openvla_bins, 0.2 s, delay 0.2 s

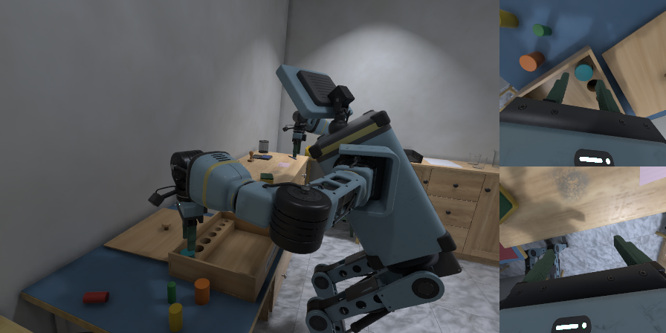R 271 -76 1439, -5 97 25, 34 -22 91, 110. L -163 196 666, -6 97 25, -42 -26 87, 51. Base. Camera 462, 5 -97 -25

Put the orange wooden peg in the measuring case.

128 128 128 128 128 128 255 140 137 105 128 118 126 117 128 128 128
